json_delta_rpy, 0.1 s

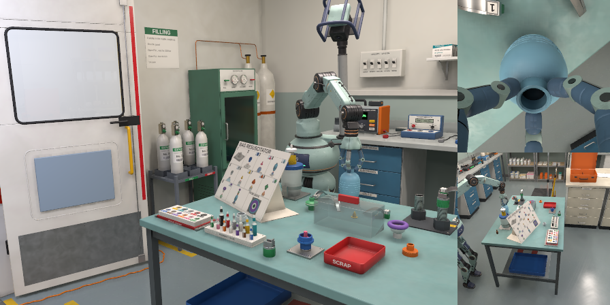R 428 495 933, 0 0 -100, -97 -25 0, 31, tips 0 -24 146, 20 12 146, -20 11 146. Base. Camera 2092 1289 1342, -72 -67 -18, -67 74 -3

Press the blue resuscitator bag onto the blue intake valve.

{"arm": {"position": {"x": -1.0, "y": -1.8, "z": 6.8}, "rotation": {"roll": 0.0, "pitch": 0.0, "yaw": -0.3}, "grip": 0.10, "thumb": {"thumb_x": 0.0, "thumb_y": -1.2, "thumb_z": 1.2}, "index": {"index_x": 1.5, "index_y": 1.3, "index_z": 0.8}, "middle": {"middle_x": -1.7, "middle_y": 0.9, "middle_z": 0.8}}}
